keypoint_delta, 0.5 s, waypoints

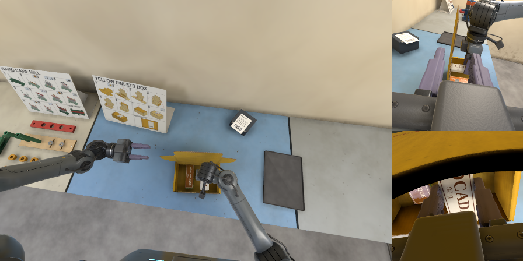R 45 849 69, 0 100 0, 100 0 -4, 44. L -214 655 156, 100 0 -4, -4 0 -100, 36. Base. Camera 944, 0 93 36, 100 0 0

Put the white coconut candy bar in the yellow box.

R501565503487500501515499499 L500500500 B500500500
